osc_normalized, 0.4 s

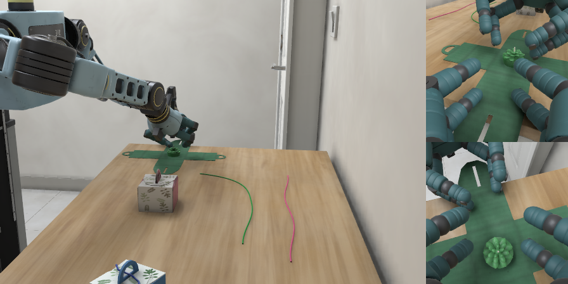R 439 31 889, 18 72 -67, 97 -25 0, 47, tips 19 -32 116, 19 31 116, -19 32 116, -19 -32 116. L 432 89 877, 35 -91 -21, -93 -36 0, 32, tips 19 24 131, 19 -24 131, -19 -24 131, -19 24 131. Base. Camera 679 -1194 1237, -11 96 -27, 99 12 1

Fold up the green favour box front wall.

[-0.076, -0.012, -0.010, -0.082, 0.096, -0.153, 0.30, 0.000, 0.029, -0.026, 0.000, -0.026, -0.025, 0.000, -0.034, -0.025, 0.000, 0.033, -0.026, 0.000, 0.000, 0.000, 0.000, 0.000, 0.000, 0.43, 0.000, 0.000, 0.000, 0.000, 0.000, 0.000, 0.000, 0.000, 0.000, 0.000, 0.000, 0.000, 0.000, 0.000, 0.000]
